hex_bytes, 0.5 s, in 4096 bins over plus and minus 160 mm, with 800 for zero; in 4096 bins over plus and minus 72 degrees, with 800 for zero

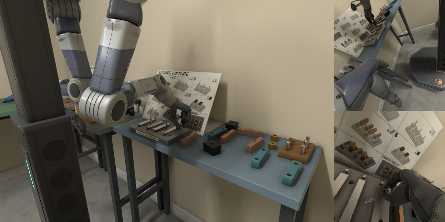R 48 332 847, 4 100 2, 85 -4 53, 11, tips 14 33 125, 24 58 126, 6 59 126, -10 43 56, -22 42 51. L -479 366 887, 0 100 0, -100 0 -1, 96, tips 15 12 123, 21 -106 124, 4 -106 125, -13 -107 122, -28 -104 102. Base. Camera 1203, -1 30 96, 100 4 0

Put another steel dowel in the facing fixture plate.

800800800800800800C458007E98007FF8307FF8008247FF8027EE86380D7E3864800800800800800800000800800800800800800800800800800800800800800800800800800
